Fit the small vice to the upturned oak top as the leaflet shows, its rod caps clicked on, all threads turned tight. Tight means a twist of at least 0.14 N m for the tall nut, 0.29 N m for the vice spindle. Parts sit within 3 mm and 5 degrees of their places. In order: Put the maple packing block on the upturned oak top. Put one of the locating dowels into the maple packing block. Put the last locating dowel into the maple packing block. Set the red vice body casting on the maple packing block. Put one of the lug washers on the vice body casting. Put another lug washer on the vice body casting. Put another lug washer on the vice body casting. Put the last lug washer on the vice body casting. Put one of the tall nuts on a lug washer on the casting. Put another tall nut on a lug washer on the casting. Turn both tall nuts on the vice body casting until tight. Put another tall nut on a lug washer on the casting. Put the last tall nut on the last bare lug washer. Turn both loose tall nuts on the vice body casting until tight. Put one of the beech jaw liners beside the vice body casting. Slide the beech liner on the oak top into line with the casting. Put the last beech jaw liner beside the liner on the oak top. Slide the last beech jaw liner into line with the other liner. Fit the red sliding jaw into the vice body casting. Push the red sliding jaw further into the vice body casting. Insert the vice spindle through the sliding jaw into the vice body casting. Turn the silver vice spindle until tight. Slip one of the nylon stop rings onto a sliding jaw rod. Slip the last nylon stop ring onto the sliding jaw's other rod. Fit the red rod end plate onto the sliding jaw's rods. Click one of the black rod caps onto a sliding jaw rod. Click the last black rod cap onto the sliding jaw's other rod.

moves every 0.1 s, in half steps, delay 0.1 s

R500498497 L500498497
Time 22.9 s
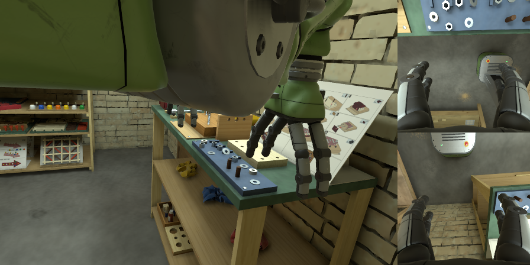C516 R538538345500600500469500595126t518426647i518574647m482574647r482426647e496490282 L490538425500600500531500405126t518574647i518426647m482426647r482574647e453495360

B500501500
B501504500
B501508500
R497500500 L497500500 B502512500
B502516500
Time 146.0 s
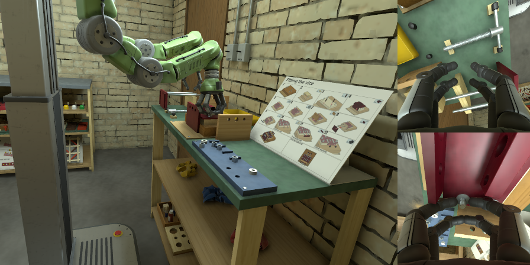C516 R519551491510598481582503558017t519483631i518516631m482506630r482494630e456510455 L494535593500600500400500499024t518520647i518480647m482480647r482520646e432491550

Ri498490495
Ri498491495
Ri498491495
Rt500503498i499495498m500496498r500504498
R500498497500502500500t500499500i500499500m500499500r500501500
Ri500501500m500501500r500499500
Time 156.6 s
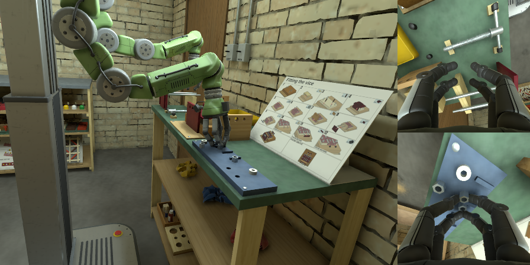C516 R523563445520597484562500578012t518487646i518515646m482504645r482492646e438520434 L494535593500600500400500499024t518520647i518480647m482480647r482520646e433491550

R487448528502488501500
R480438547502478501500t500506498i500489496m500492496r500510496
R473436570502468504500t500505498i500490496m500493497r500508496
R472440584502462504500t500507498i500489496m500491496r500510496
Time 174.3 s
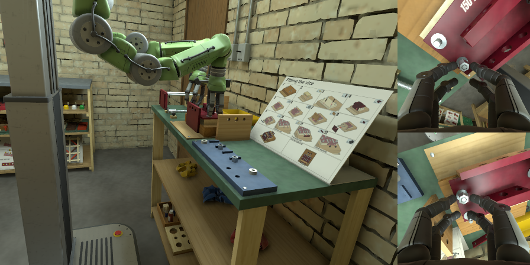C516 R520546495500599516490484598024t518479647i518519647m482516646r482484646e456507447 L498546534484598487460481410023t518519647i518480647m482481647r482520646e432486530

Rm500502500r500498500
Rt500501500
Rr500499500
hold
Rt500503500i500497500m500497500r500502500 Lt500497500i500503500m500503500r500498500
R498500499500504500500t500505500i500495500m500495500r500504500 Lt500495500i500505500m500505500r500495500
R498500499502506501500t500505500i500495500m500495500 L497498500500502497500t500495500i500505500m500505500
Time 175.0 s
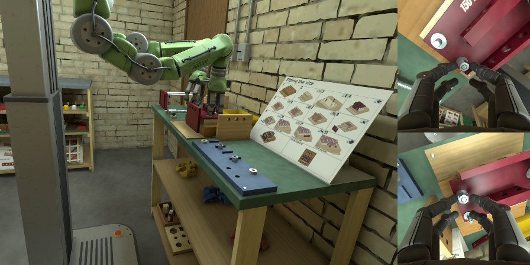C516 R520546495500599517490483598020t518482647i518518647m482518647r482482646e457507447 L498546534484598487460481410021t518518647i518481647m482482647r482519646e432486530

R498500499502508501500t500505500i500495500m500495500r500504500 L497498500500506497500t500495500i500505500m500505500r500495500
R498498499499508502500t500500499i500499500m500496500r500504500 L497500500501508498500t500500499i500501500m500504500r500495500
R500500497499512502500t500505498i500493497m500494498r500505498 L500500500500512500500t500495498i500508497m500506498r500494498
R498500496499522504500t500514493i500480490m500482491r500517492 L500500503498524499500t500486494i500521491m500518492r500483492
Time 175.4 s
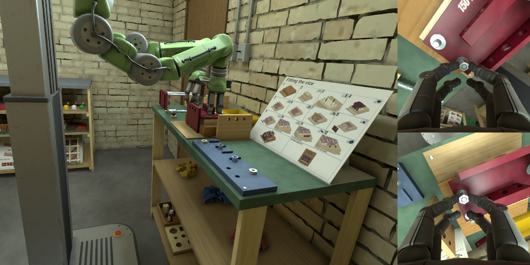C516 R520546494499599517496483599015t518484647i518516647m482512647r482487646e457507447 L498546534485598487456482412016t518515647i518484647m482488647r482513647e431487529

R499500492493554512500t500522490i500470484m500473485r500526486 L504500505494556495500t500478490i500530484m500526485r500474485
R497500488487588520500i500470484 L508500509490588493500r500479488
R494500488479604524500m500481489 L511500508489604484500i500528486m500518490r500482491
R491498488474608525500i500471485r500519490e526466519 L511500506486606475500t500481491i500527487m500517491r500483491e492548501
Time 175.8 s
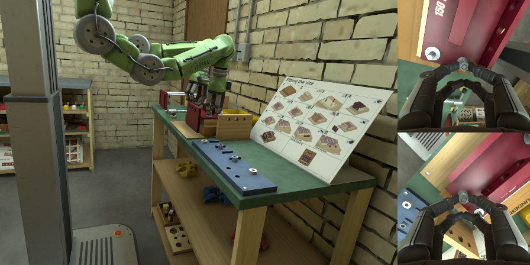C516 R520547492495599511543492590011t518487646i518514646m482504643r482494643e458507448 L500546536483598490420480443012t519513646i518486646m482496643r482506643e433488530

R490496490470608523500i500473486m500483490r500518490 L510500503487606468500t500482492i500525488m500516492r500484492
R486494492468606519500t500520491i500475488m500483491r500517491 L510500500489608464500t500483492m500515492r500485492
R484494495470608513500t500519491i500477489m500484491r500516492 L511498496494608461500i500524488m500514492r500486493
R481494496477608508500i500478490m500485492r500515492 L510496493499608462500t500485494i500524489m500513493r500487494
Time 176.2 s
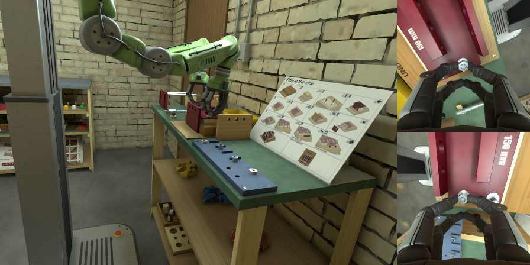C516 R518547490483599498593516532011t518485647i518512645m482504643r482494643e463502452 L503547537498599489402500519011t519512646i518485647m482495643r482506643e430499530

R481494498482606504500t501519491i500479491m500486492r500514493 L510494490503608470500t500486494i500523489
R482496501486600502500t501518491i500480492m500486493e492488494 L510496487505600476500
R487496500493564500500i500481492m500487493r500513493e492492494 L506496489504564485500t500488495m500512494r500488494
R493496500498524499500 L500498493502524494500
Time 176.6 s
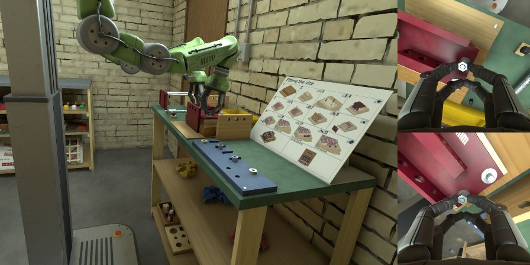C516 R515546490480598499589518459011t518485647i518512645m482505643r482494643e462499452 L505546535510599488441516579011t519512646i518485647m482495643r482506643e426506529

Li500523489m500511494r500489495
hold
R497498500502498501500t500514494i500486495m500490495r500510496 Lt500491497i500517492m500508496r500492496
R497496500502496501500t500505499i500495499m500497499r500503499 L497498498497496500500t500497499i500506498m500503499r500497499
R498496499503486502500t500499500i500501500m500501500r500499500 L497496498498486503500t500501500i500499500m500499500r500501500
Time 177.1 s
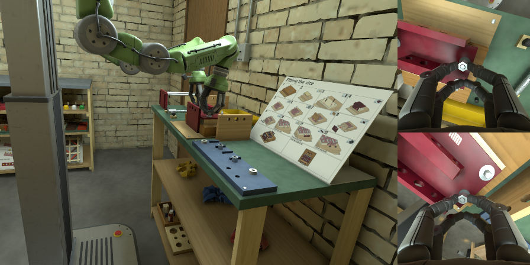C516 R515546490480598500588517455011t519485647i518512645m482505643r482494643e462499451 L505546535511599488445516582012t519512646i518484647m482495643r482506643e426507529

R504494498508448503500t500498500m500501500 L493496502494448511500m500499500r500501500
R511494498512408501500i500501500m500502500r500498500 L488496506493408520500t500501500i500498500m500498500r500502500
R514496501518390496500t500497500i500501500m500502500r500498500e508484509 L485498506496390529500t500501500i500497500m500498500r500502500e518468503
R513500502525388494500t500496500i500502499m500503500r500497500 L485498504500386537500t500503499i500496500m500496500r500504500
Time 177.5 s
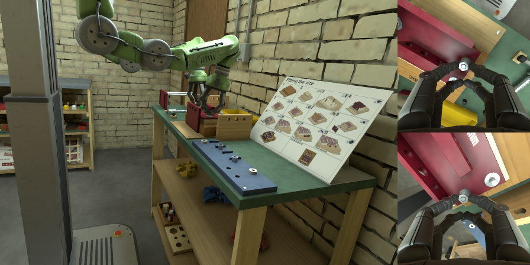C516 R516545490480598497597520489017t519483647i518516646m482507644r482492644e463495452 L504546536508599488419513558017t518515647i518483648m482493644r482508644e426504529

R512502501530388487500t500497500e484500485 L486498502506386539500i500496500m500497500e523470502
R510502503533388482500m500506501r500496501 L485496496510388537500i500498499m500497500r500503500
R508498506532388477500t500501500i500501501m500507502r500494502 L486494495513388532500t500501500i500500499m500494501r500505501
R506498509530388473500t500501499i500501501m500508502r500494502 L483496492514388528500i500501499m500493502r500506502
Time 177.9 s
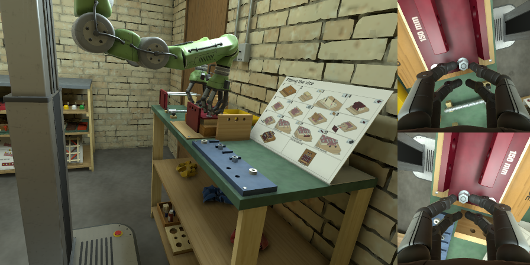C516 R519546491489599504574506567022t519480647i518518645m482510644r482489644e460495450 L501546536490599490403488479023t518518646i518479648m482490644r482512644e432496530

R502500514522388474500i500501501m500506502r500494502 L483500490512388517500t500501501i500501500m500493502r500506502
R499504514514396475500m500504501 L486504489510394510500i500501500r500504502
R497504510506434485500 L492504494506432505500m500497501
R498500503502476494500 L497502498
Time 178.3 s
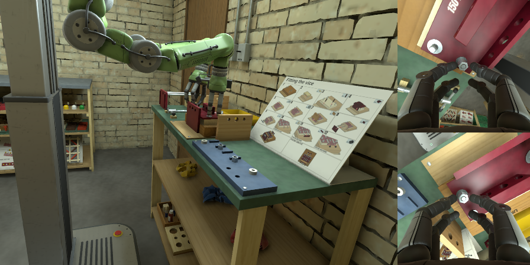C516 R520546494499599516495484599022t519481646i518519646m482518646r482482646e455498446 L498546534484598487456481412023t518519647i518480647m482482646r482518646e431488530

hold
L498500499500500500500r500501500
L498498499
hold
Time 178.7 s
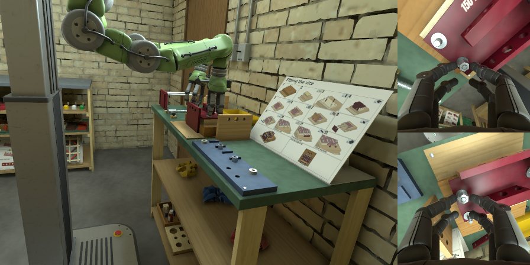C516 R521546495499599517490483598022t519481646i518519646m482518646r482482646e455498446 L498546534485598487461482410023t518519647i518480647m482481646r482519646e431488529

hold
hold
R498500499500502500500t500505500i500496500m500496500r500504500 L498498499500502500500t500495500i500506500m500504500r500495500
R498500499500504500500 L500498500498504499500
R498498499500506500500i500496500r500504500 L500500500498506499500t500495500i500506500m500504500
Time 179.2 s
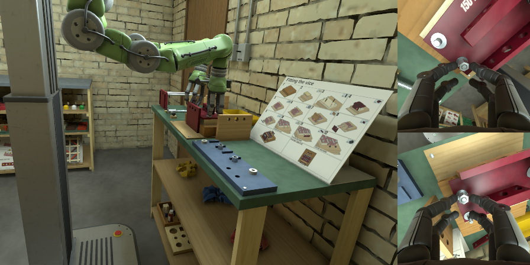C516 R521547495500599517492483598019t519483646i518517646m482517646r482483646e455498446 L498546534485598487460481410019t518517647i518482647m482483646r482518646e431488529

R498498499500510503500t499500500i500496500m500496500r500504500 L499500502500510497500i500501499m500505500r500495500
R498500496500514503500i500501500m500496500r500504500 L497498500501514498500t500499499i500502499m500502500r500498500
R498500496499522504500t500510496i500487495m500488495r500512495 L499500502498522499500t500490496i500515494m500512495r500488495
R497502490493554512500t500520491i500474487m500476488r500524488e509494504 L504500505494554498500t500481491i500528487m500523488r500477488
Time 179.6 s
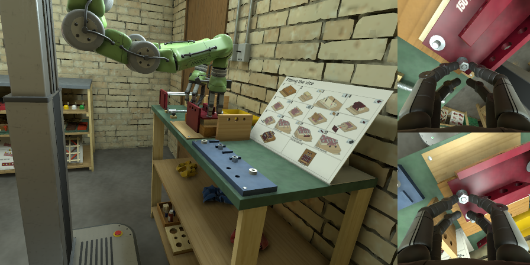C516 R521547494499599517500483599016t518484647i518516647m482512646r482488646e455498446 L498546534485598488452482414016t518515647i518484647m482487646r482513646e431488529

R497502488486588522500t501525487i500465480m500470481r500530481e517486510 L508500509490588493500t500478489i500533482m500527484r500473484
R494500488479604524500t500523489i500467482m500477486r500523486 L511500508488606483500i500531483m500520488r500480488
R491498488474606525500i500468483m500478487r500522487 L511500506486608475500t500479490i500530485m500518490r500481490
R487496490470606523500t500522489i500470484m500479488r500521488 L510500503487606468500t500480491i500529486m500517491r500482491
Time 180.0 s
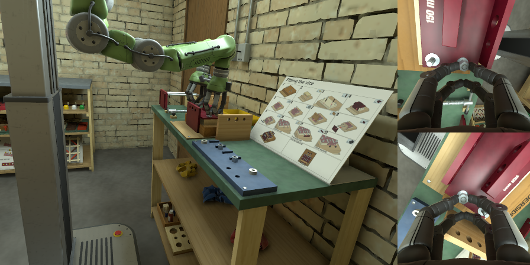C516 R520547492492599508560498580011t518486646i518513645m482505643r482495643e457497448 L500547536486598490409483461012t518514646i518486646m482495642r482505642e434492530

R486494492468608519500i500472485m500480489r500520489 L510498500490606463500t500481491i500528486r500483491
R485494494470608513500t501521490i500474487m500481490r500519490 L511496496494608461500m500516492
R482494497475606506500i500476488m500482490r500518490 L510496493499608462500t500483492i500527486m500515492r500485492
R481494498482606504500t500521490i500477490m500483491r500517491 L510496490503608470500t500484493i500526487m500514493r500486493
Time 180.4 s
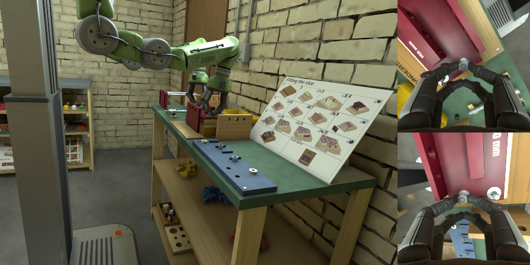C516 R517547490482598497597519512011t518485647i518512645m482505643r482495643e463495452 L503547536504599489407508537011t518512646i518486647m482494643r482505643e428502529

R482494501486602502500t500520490i500478490m500484491r500516491 L510496487507602478500t500485494
R486496502492564501500i500479491m500485492r500515492 L506496489505564486500t500486494r500487493
R492496501497524500500t500519491i500480492
Rm500486493r500514493 L498498496498504499500m500513493
